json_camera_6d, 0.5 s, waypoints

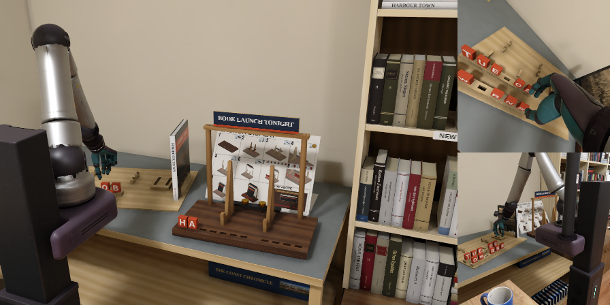R -481 80 1678, -1 95 32, 18 -31 93, 33, tips 15 23 124, 24 71 125, 7 70 125, -10 41 66, -21 39 59. Base. Camera 802, -1 -93 -36
{"arm": {"position": [-0.481, 0.080, 1.678], "rotation": [-0.984, -0.066, 0.167, 0.179, -0.313, 0.933], "gripper": 0.033, "thumb": [0.015, 0.023, 0.124], "index": [0.024, 0.071, 0.125], "middle": [0.007, 0.070, 0.125], "ring": [-0.010, 0.041, 0.066], "little": [-0.021, 0.039, 0.059]}, "base": [0.000, 0.000, 0.000]}

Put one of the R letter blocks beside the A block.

{"arm": {"position": [-0.557, 0.123, 1.712], "rotation": [-0.990, -0.039, 0.137, 0.142, -0.351, 0.926], "gripper": 0.033, "thumb": [0.015, 0.023, 0.124], "index": [0.023, 0.071, 0.125], "middle": [0.007, 0.071, 0.125], "ring": [-0.010, 0.040, 0.065], "little": [-0.021, 0.039, 0.059]}, "base": [0.000, 0.000, 0.000]}
